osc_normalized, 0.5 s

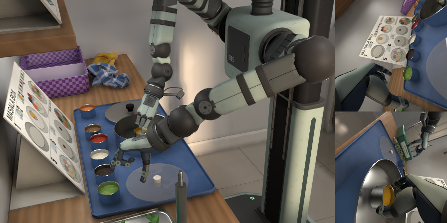R 448 -14 47, 31 -12 -94, 48 87 5, 35, tips 13 7 104, 13 71 105, 5 38 53, -9 36 47. L 562 283 111, 34 4 -94, -75 61 -24, 47, tips 13 2 104, 13 -80 105, 5 -36 62, -8 -34 55. Base. Camera 690 1056 655, -26 -86 -44, -95 31 -4

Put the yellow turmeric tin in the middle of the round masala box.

[0.002, 0.005, -0.017, -0.001, 0.001, 0.014, 0.52, 0.000, 0.000, 0.000, 0.000, 0.000, 0.000, 0.000, 0.000, 0.000, 0.000, 0.000, 0.000, 0.000, 0.000, 0.000, 0.000, 0.000, 0.000, -0.17, 0.000, 0.000, 0.000, 0.000, 0.000, 0.000, 0.000, 0.000, 0.000, 0.000, 0.000, 0.000, 0.000, 0.000, 0.000]
